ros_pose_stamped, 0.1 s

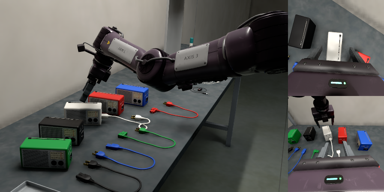R 615 265 955, 44 83 -34, 88 -47 0, 46. L 670 523 912, 10 45 -89, 97 -22 0, 90. Camera -464 658 1319, 90 -28 -34, -28 -96 5
right_pose: {position: {x: 0.6151, y: 0.2655, z: 0.9555}, orientation: {x: -0.701, y: -0.422, z: -0.493, w: 0.296}}
right_gripper: {position: 0.0459}
left_pose: {position: {x: 0.6696, y: 0.5226, z: 0.9116}, orientation: {x: -0.760, y: -0.605, z: -0.185, w: 0.148}}
left_gripper: {position: 0.0900}

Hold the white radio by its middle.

right_pose: {position: {x: 0.6161, y: 0.2658, z: 0.9462}, orientation: {x: -0.701, y: -0.422, z: -0.493, w: 0.296}}
left_pose: {position: {x: 0.6695, y: 0.5230, z: 0.9022}, orientation: {x: -0.760, y: -0.606, z: -0.185, w: 0.148}}
